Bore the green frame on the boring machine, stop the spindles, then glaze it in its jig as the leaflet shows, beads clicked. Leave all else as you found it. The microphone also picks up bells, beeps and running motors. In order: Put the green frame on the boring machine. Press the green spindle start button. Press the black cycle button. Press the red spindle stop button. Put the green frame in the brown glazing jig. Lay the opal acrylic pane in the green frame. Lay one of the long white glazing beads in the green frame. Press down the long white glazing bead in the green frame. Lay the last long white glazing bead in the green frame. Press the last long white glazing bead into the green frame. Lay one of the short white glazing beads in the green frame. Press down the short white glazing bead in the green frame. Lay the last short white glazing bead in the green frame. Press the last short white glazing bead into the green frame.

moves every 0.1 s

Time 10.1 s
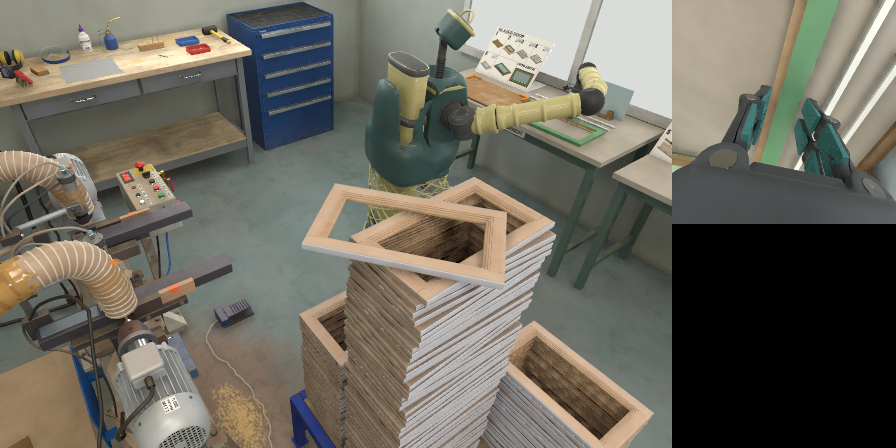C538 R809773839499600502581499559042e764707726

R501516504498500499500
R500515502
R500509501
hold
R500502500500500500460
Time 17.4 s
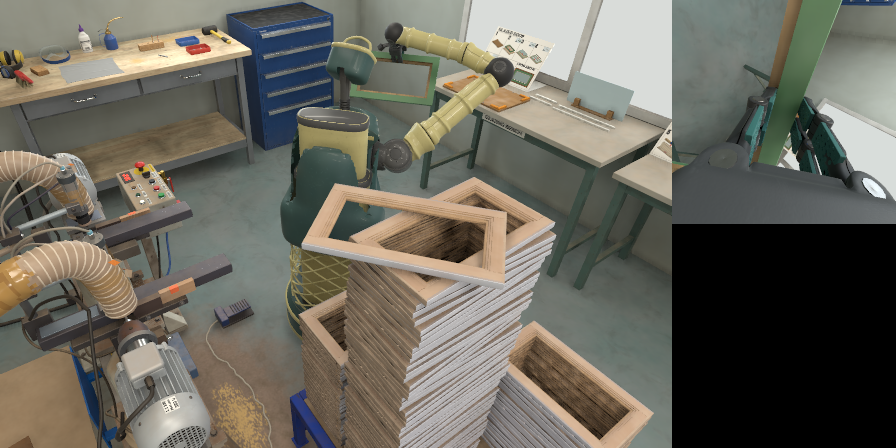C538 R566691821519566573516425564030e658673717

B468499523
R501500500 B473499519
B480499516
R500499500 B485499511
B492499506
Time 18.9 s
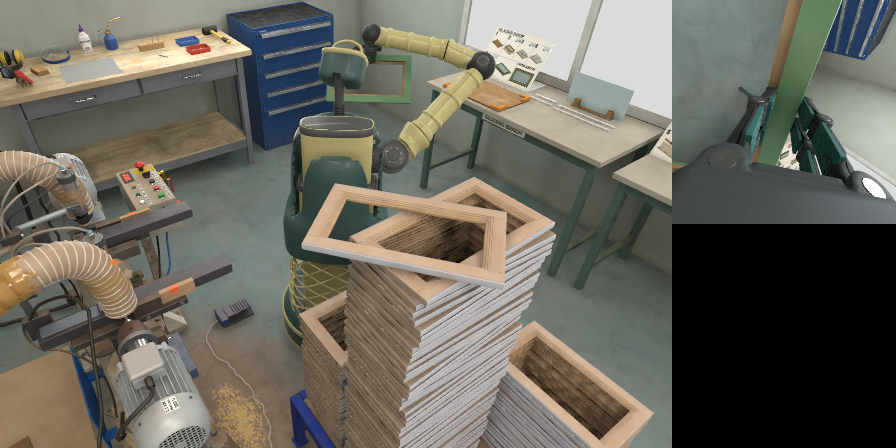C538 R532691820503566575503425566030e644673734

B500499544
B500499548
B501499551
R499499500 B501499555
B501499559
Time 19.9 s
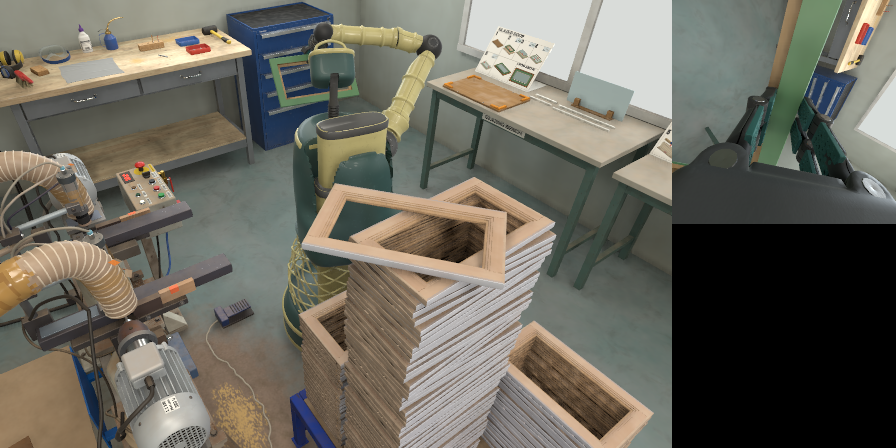C538 R460692819470567568473425561030e599673791

B501499575
B501499578
B502499580
B502499581
B501499584
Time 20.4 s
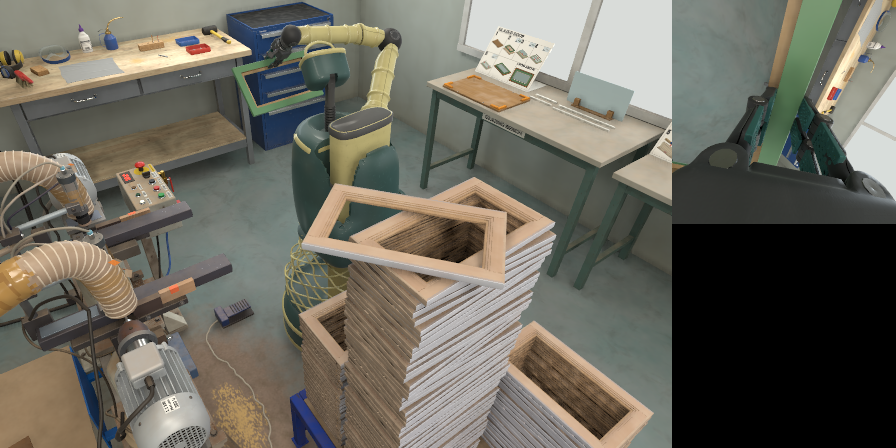C538 R415692801451567556456425550030e557673815

B501499585
B502499583
B502499585
B501499586
R500498498 B501499588
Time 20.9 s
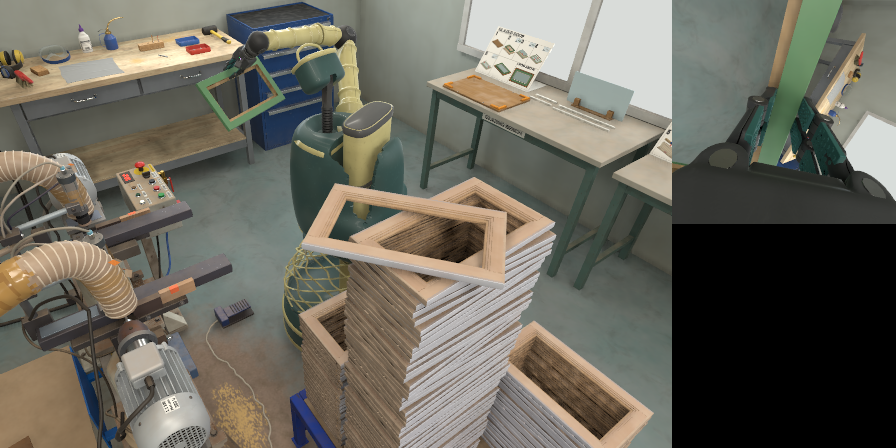C538 R375692767435567537442425533030e505673827

B502498585
B502498586
B501498586
B501498585
B502498582
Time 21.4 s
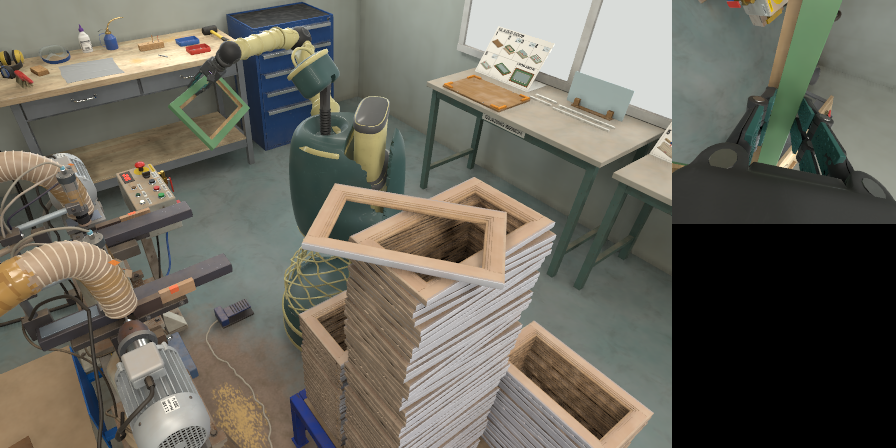C538 R348691722427567514435425513030e452672820

B502498581
B501498581
B501498578
B502498574
B502498572
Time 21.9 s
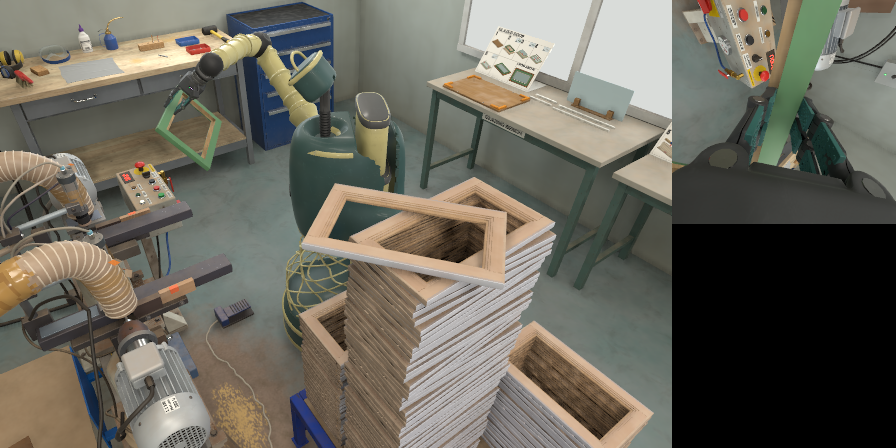C538 R338691676426567492434425493030e407672800

B502498572
B502498568
R502498500 B502497566
B503497561
B503497559
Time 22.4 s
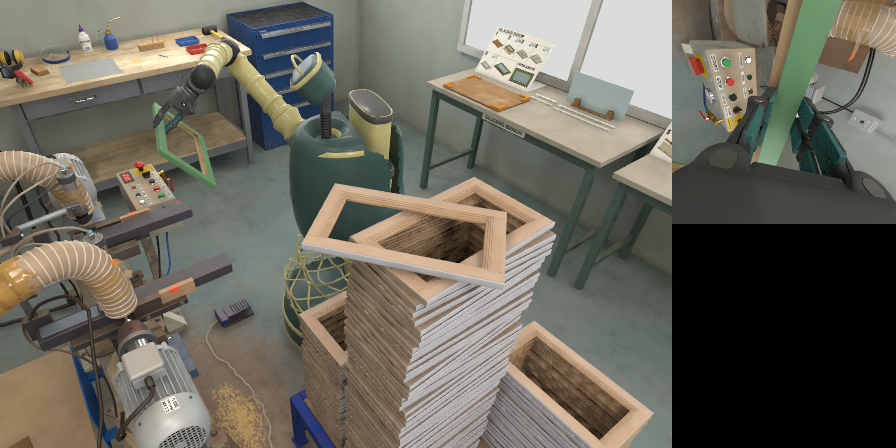C538 R340691636430566474438425477030e376672773

B502497557
R501499500 B502497551
B502497546
B502497544
B502497539
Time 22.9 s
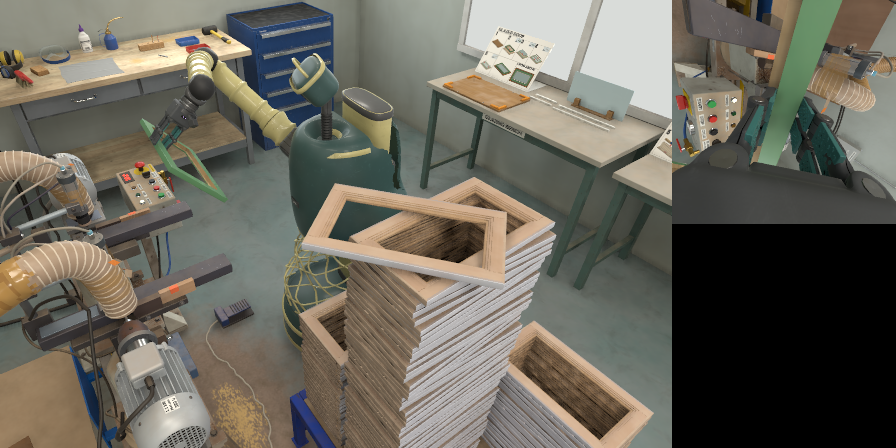C538 R347692609436567462442425466030e357673747

B502497535
R501498501 B501497531
B501497527
B501497522
R501498501 B501497518
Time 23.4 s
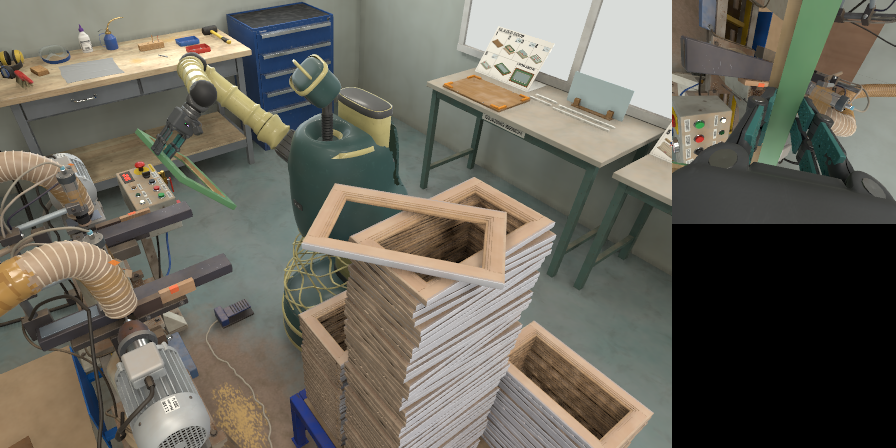C538 R354691592440567455447425460030e348673731

B501497513
B500497508
hold
hold
hold
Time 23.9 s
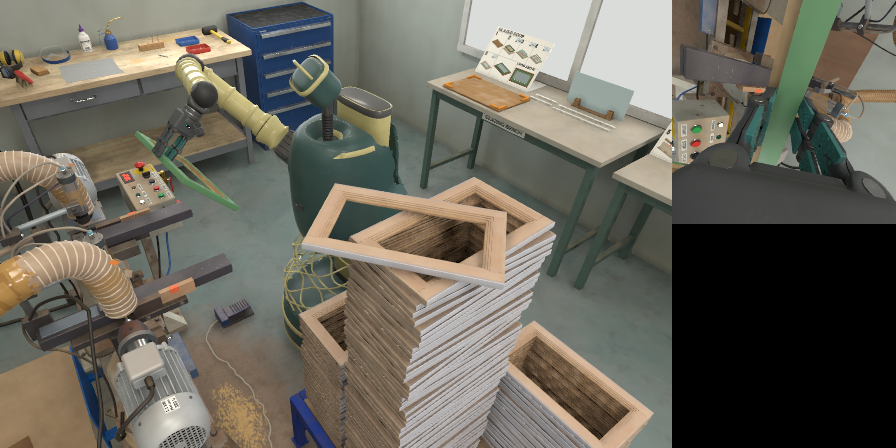C538 R356691589442567453448425459030e347673727

hold
R501499500
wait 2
R501499491 B500500500
R501500481501501499500
R500501470501502499500
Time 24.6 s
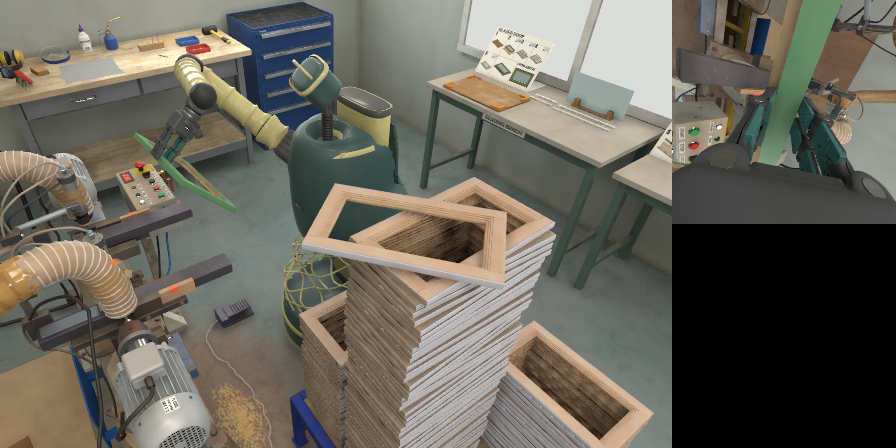C538 R355692585442567454447426459030e346671723

R500501463501502500500
R500501456501502500500
R500502449501502499500
R500502447500502499500e503492448
R500502449500502500500
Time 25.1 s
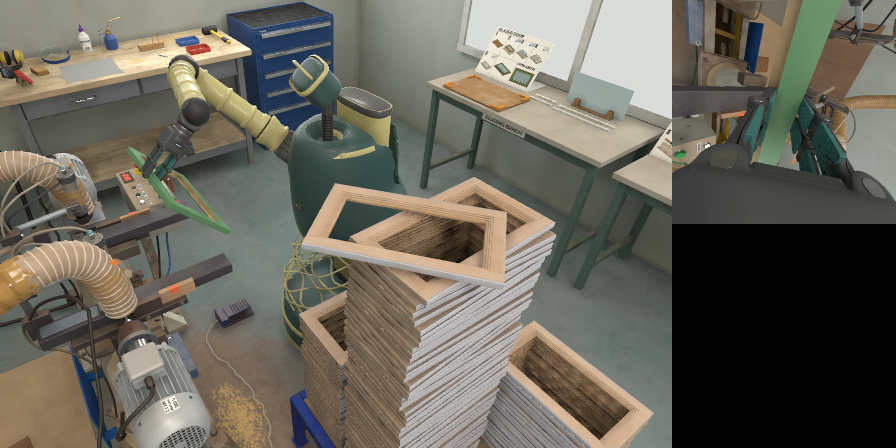C538 R354693560440568457445426461030e348664698

R502507455
R504512462501500499500
R505519471501500498500
R504525478502500497500
R495526482506500492500
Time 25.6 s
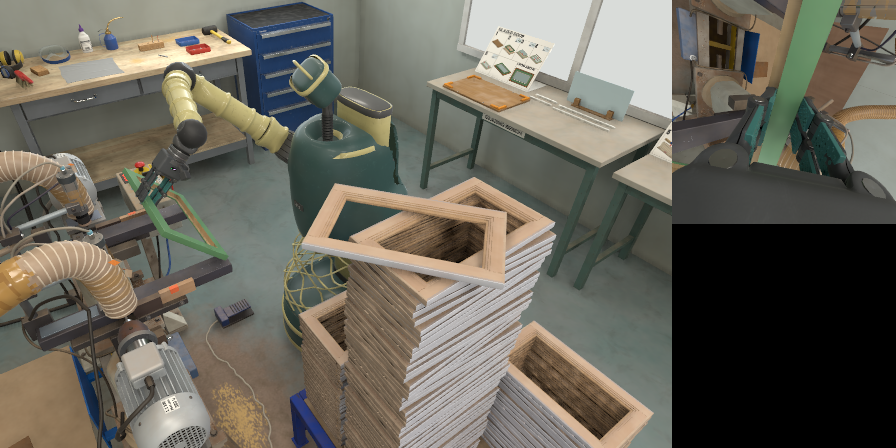C538 R356703540440569459443428461030e350664678

R485524484509500487500
R480524486510500485500
R481525488510500485500e487525480
R484526488509500485500
R484528489509501486500
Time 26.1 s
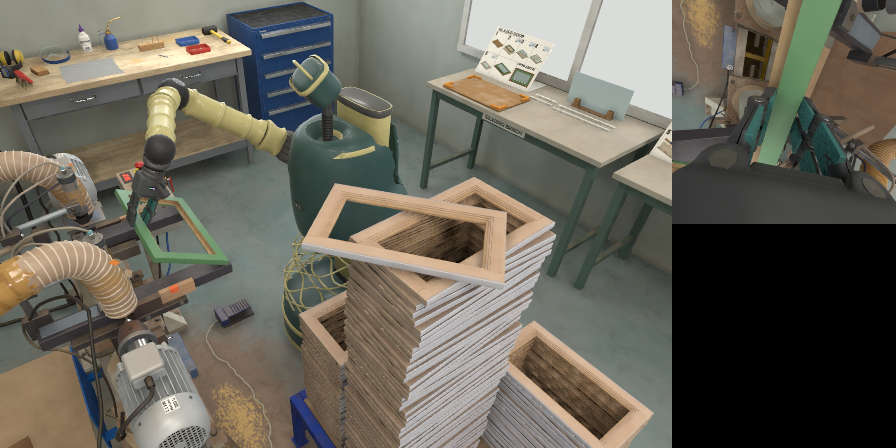C538 R346717532462589475427455449030e344676665

R486529491509501486500
R488530492509501485500
R489530492509500486500
R489529492509500486500
R488527491508501488500
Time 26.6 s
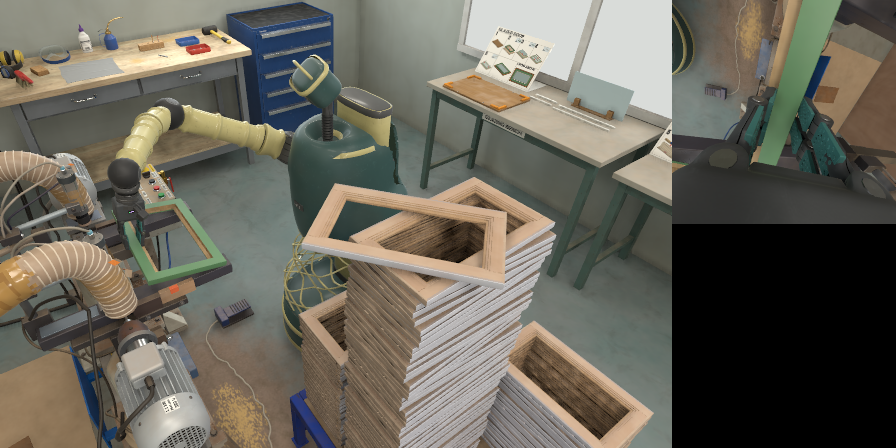C538 R339734528489599493418487444030e341689652

R486523491506501490500
R481514490504501495500
R476507487502501499500
R476503485
R479500485499500500500
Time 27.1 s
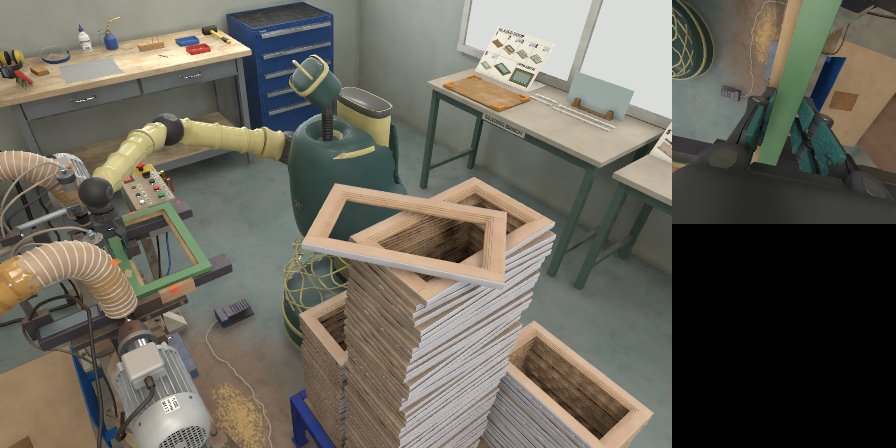C538 R328742521500600501417501444030e342698640

R481500486499500499500
R483501488
R487500489
R488500492
R489500493
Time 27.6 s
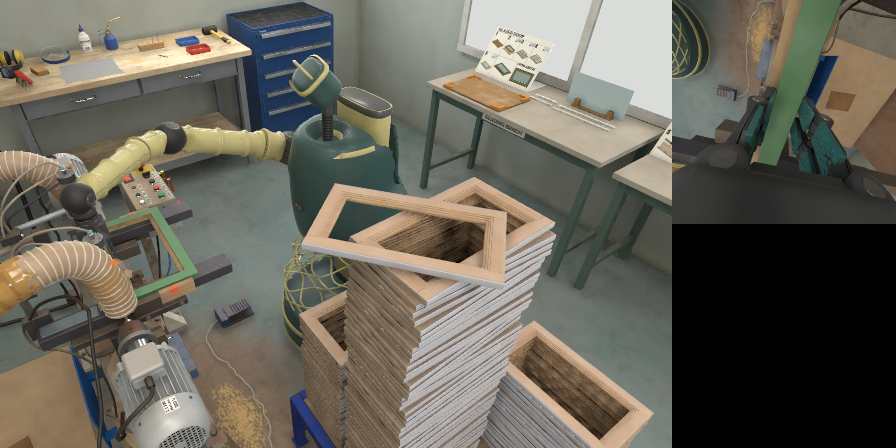C538 R319742515501600501417501444030e345701631

R490500493
R494500495
hold
hold
R500500500501500499500
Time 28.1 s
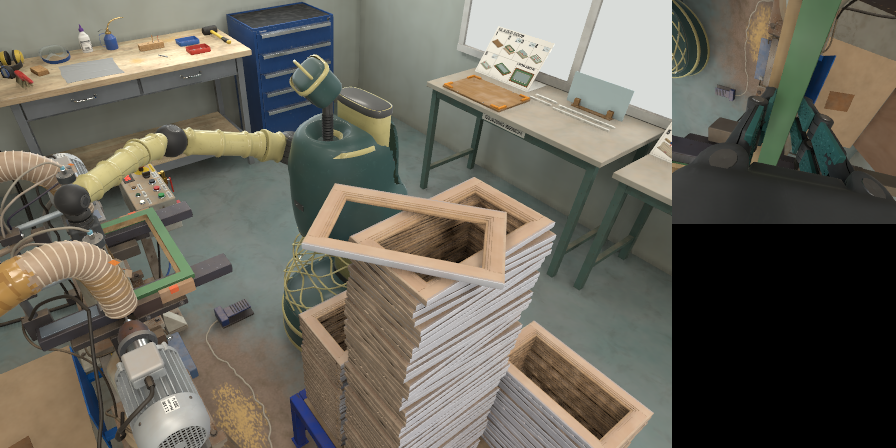C538 R317742514502600501418502443030e347702628

hold
hold
hold
R500499500
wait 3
R500500500500500500515
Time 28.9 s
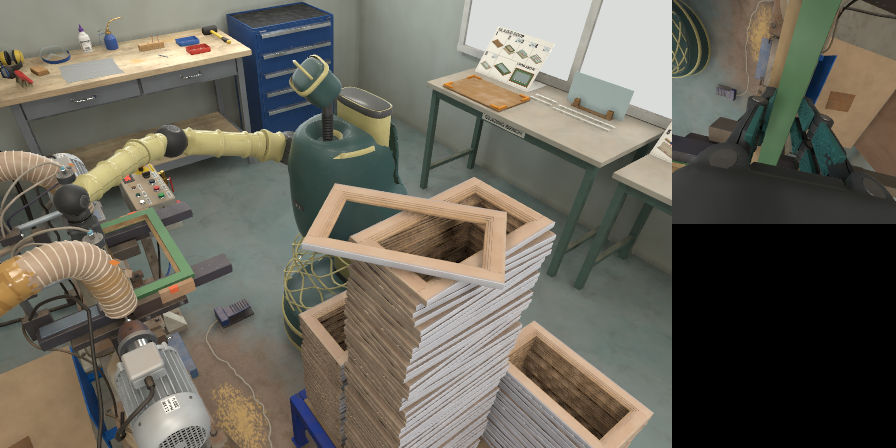C538 R317742514502600501418502443030e347702628

R501500499500500500512
hold
hold
R500497501499500501500
R500486501498501502500
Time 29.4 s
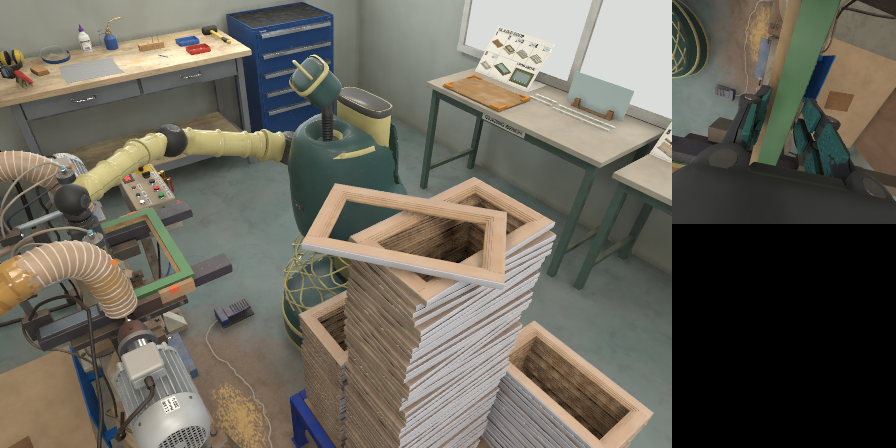C538 R317741514501600500417501444042e347702629

R503475504499502502460
R513473516498506501460
R521477529497511501470
R525484541495514500500
R529491543495515500500
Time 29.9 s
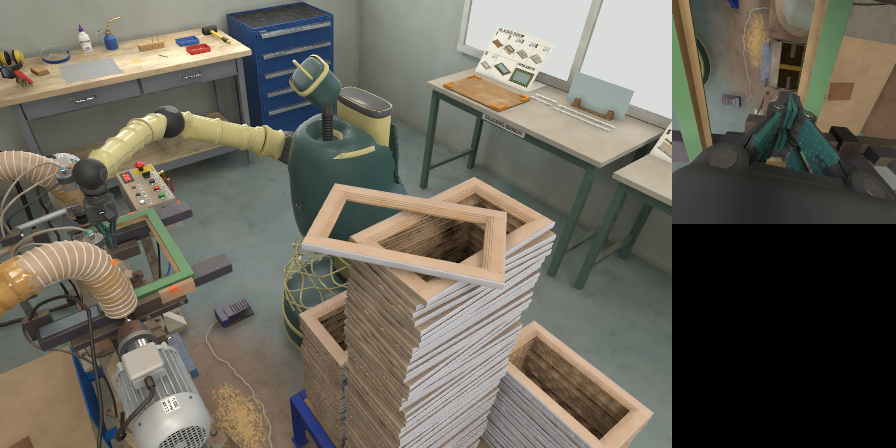C538 R325730525498600495410496457000e342692646

R529495543496515500500
R528495545496515500500
R525495547495516500500
R522496549495516500500
R518498550496516499500
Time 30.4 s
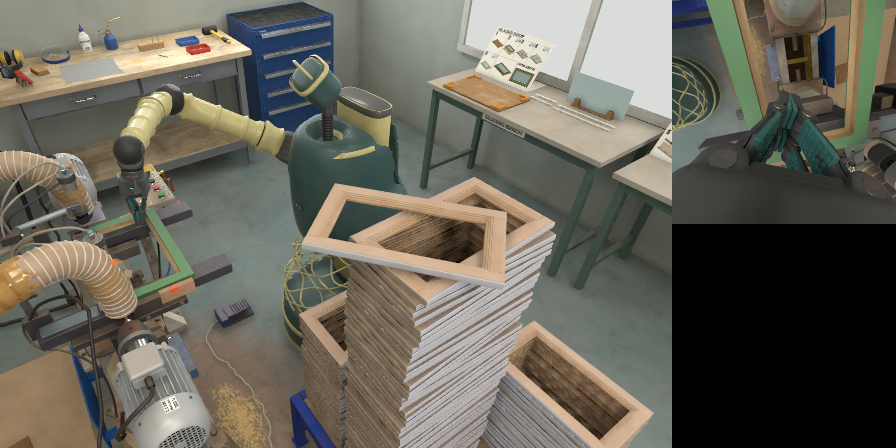C538 R340728553493599486401491488000e336685678

R515499550496516499500
R512500551496516500500
R511500553495516500500
R509501553495516500500e500505556
R507502553496516500500
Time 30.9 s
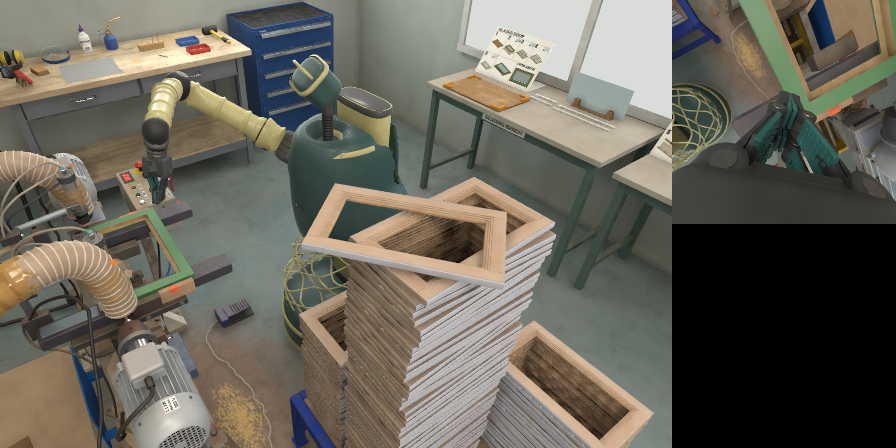C538 R346728581486597479402490519000e336684709

R505504552496516500500
R502505552496517500500
R499507552496517500500
R496510552496517500500
R494512551495518501500
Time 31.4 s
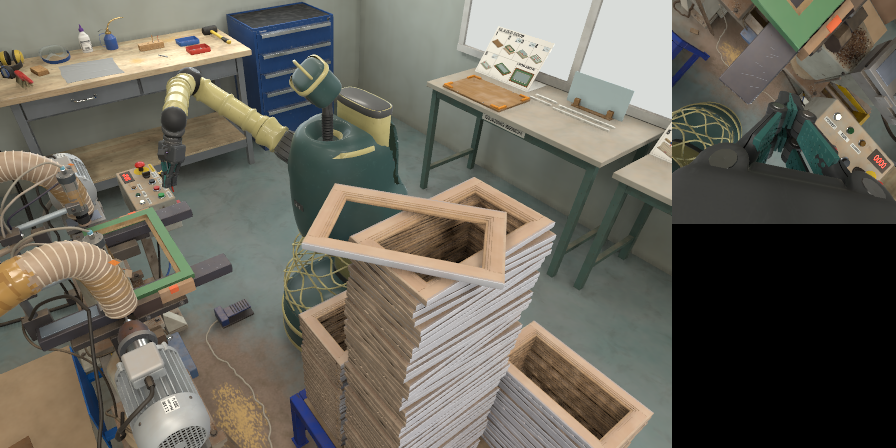C538 R346732610478595476414493550000e339691739

R491513549495518501500e508529550
R488515547496517501500e508533546
R486517547496517500500
R485518545496518500500
R484518541496517501500
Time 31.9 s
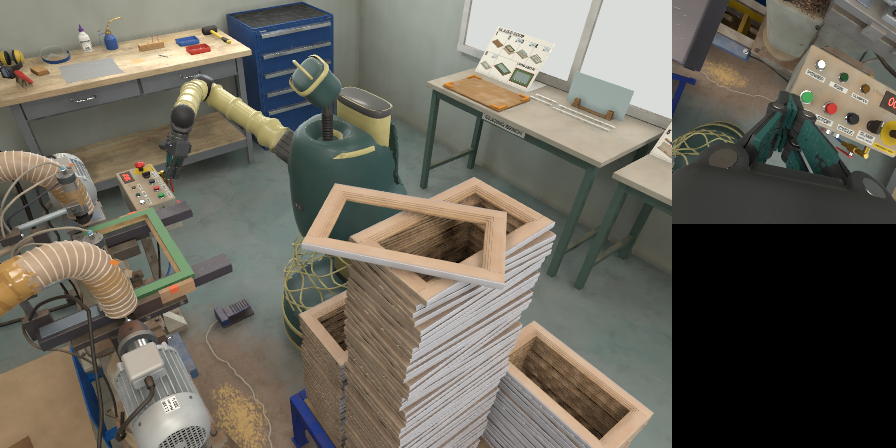C538 R339741635469592475435498576000e345709765

R486515532497513501500
R490510523498509501500
R495505512
R500502503500502500500
hold
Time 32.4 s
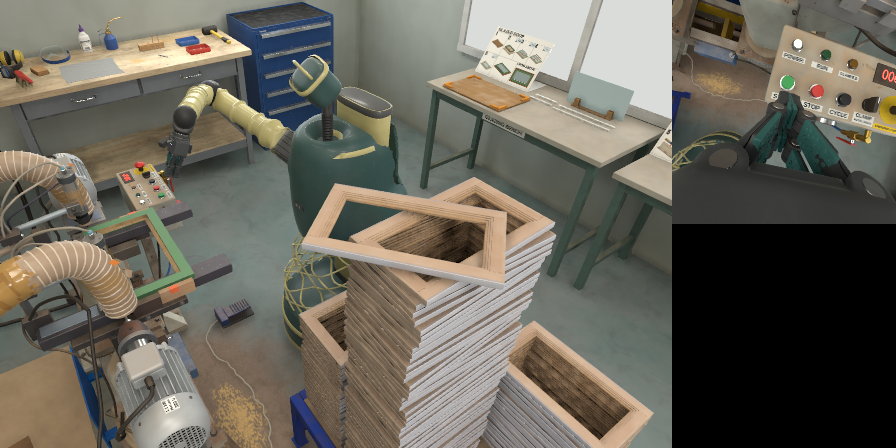C538 R335745643465591476444501583000e349719775

R500500499
R498501499
R492505494
R484510489
R477516484
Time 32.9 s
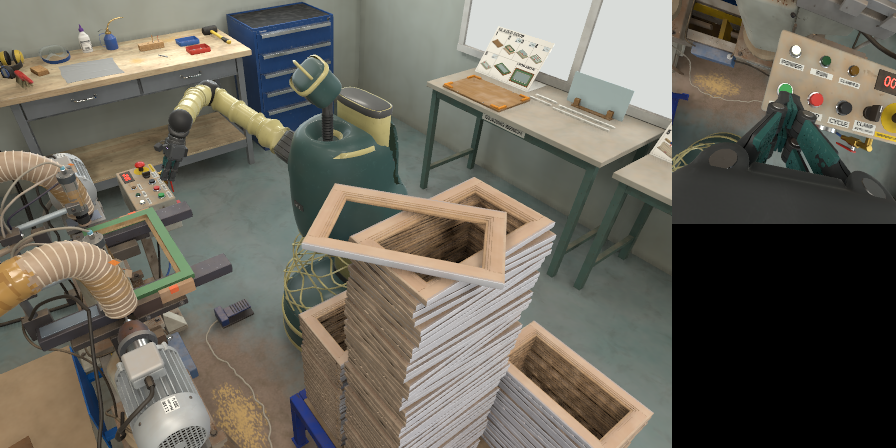C538 R330748640465591476444500583000e348718773

R474518483
R478517486
R485515489500500501500
R490514493
R494513496
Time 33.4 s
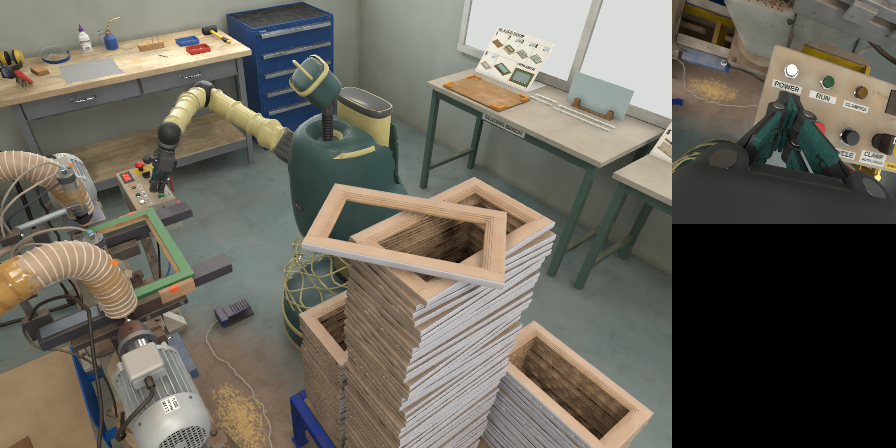C538 R320757634465591477444500583000e344717768

R497513497
R498512498
R499508498
R499505499
R500496500e499504499
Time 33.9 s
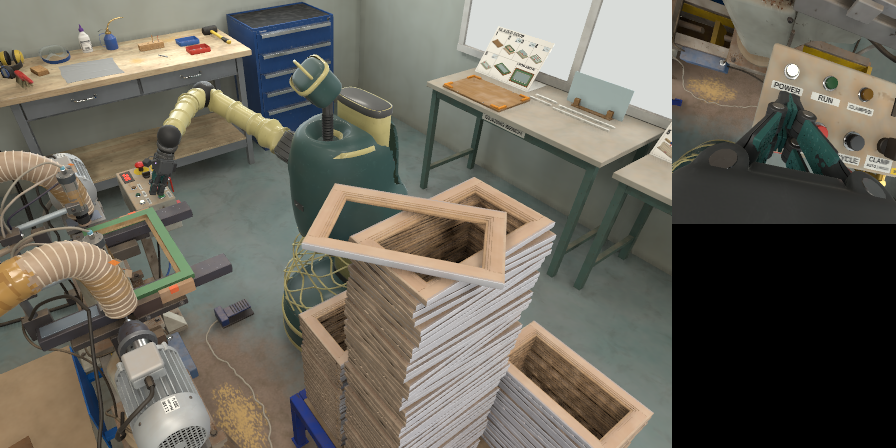C538 R320759634465591477444500583000e344717767

R500487504e501504502
R496482516e507507512
R491481528
R486487536
R484493539
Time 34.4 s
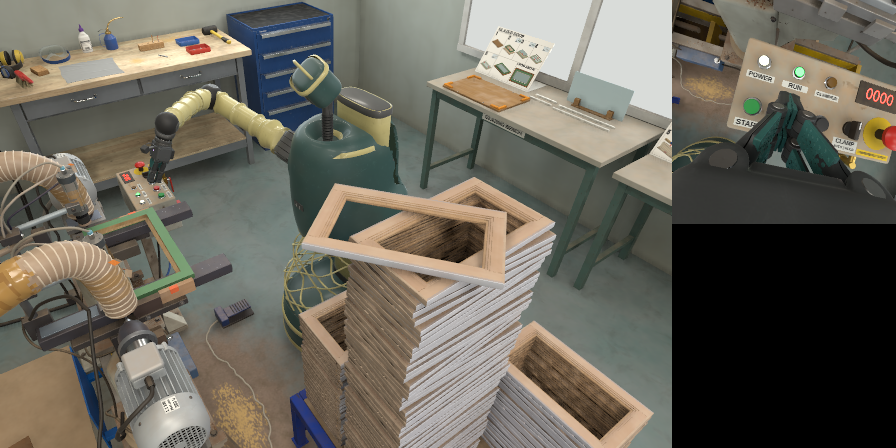C538 R315751647465590476444500583000e348724776

R484494538
R486495535501500500500
R489496527
R492497519
R496498509
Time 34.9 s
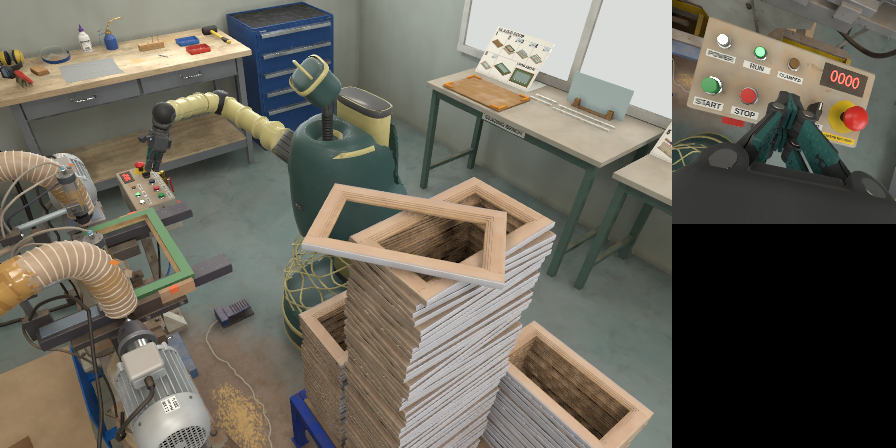C538 R309749662465591476444500583000e356736787

hold
hold
hold
hold
hold
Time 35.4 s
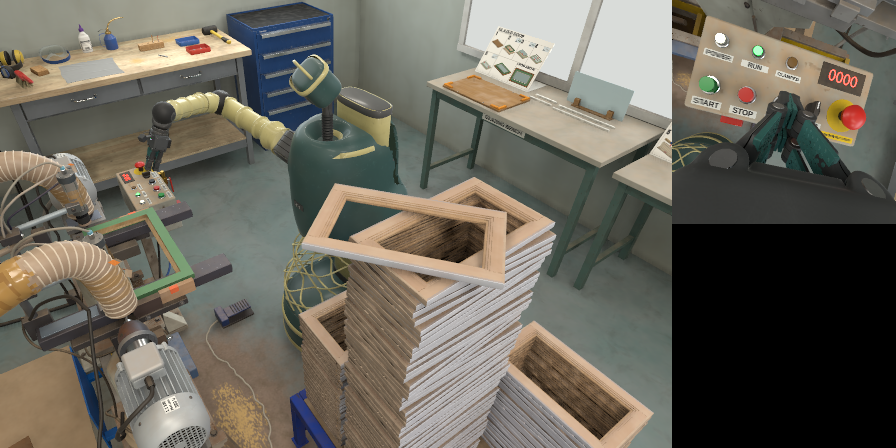C538 R309749662465591476444500583000e356736787

hold
R501499499
hold
hold
hold
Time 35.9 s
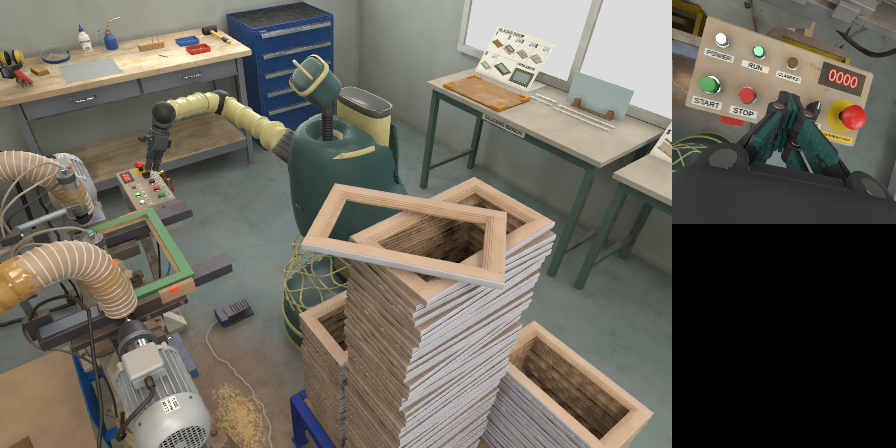C538 R309749662465591477444500583000e356736787

hold
hold
hold
hold
hold
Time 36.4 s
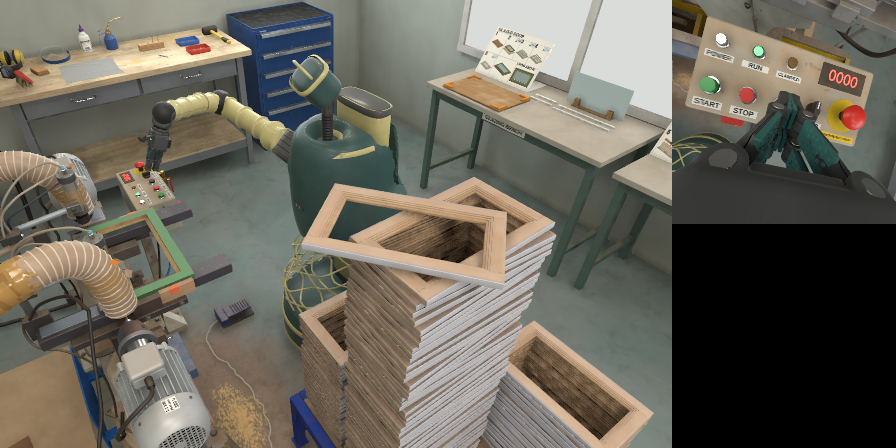C538 R309749662465591477444500583000e356736787

R495506496
R490512493
R489515492
R492514493
R495513495
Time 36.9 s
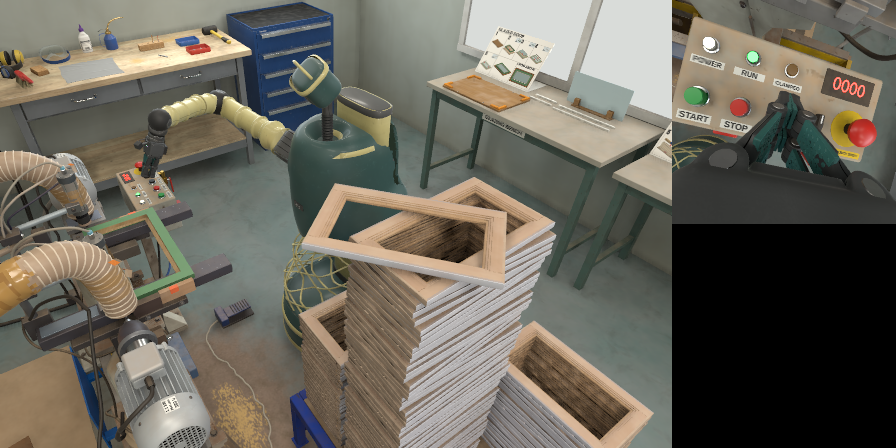C538 R304755659465591477444500583000e354735785

R497513497
R497513498
R498511498
R498508498
R499506498
